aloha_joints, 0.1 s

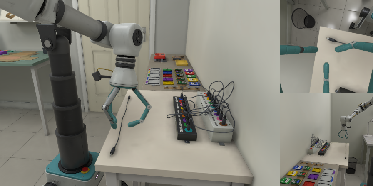R joints 68 59 -106 121 57 -82 -9, 415 -324 79, -4 -25 -97, 18 95 -26, 48, tips 0 -30 168, 26 15 167, -26 15 167. Torso joints 514. Base. Camera 610 -817 426, -23 90 -38, 97 25 0
[1.178, 1.035, -1.845, 2.118, 0.990, -1.436, -0.153, 0.27, 0.000, -0.030, 0.168, 0.026, 0.015, 0.167, -0.026, 0.015, 0.167, 0.514, 0.000, 0.000, 0.000]

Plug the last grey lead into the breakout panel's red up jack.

[1.109, 0.996, -1.957, 2.087, 0.802, -1.411, -0.225, 0.27, 0.000, -0.030, 0.168, 0.026, 0.015, 0.168, -0.026, 0.016, 0.168, 0.514, 0.000, 0.000, 0.000]
